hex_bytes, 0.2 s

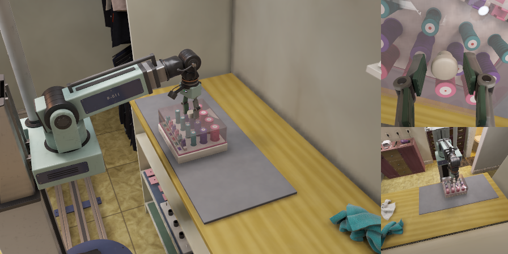R -25 844 1322, -1 100 0, -72 0 70, 45. Base. Camera 1854, -2 57 82, 100 3 0

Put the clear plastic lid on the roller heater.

801800730800800800879800800800
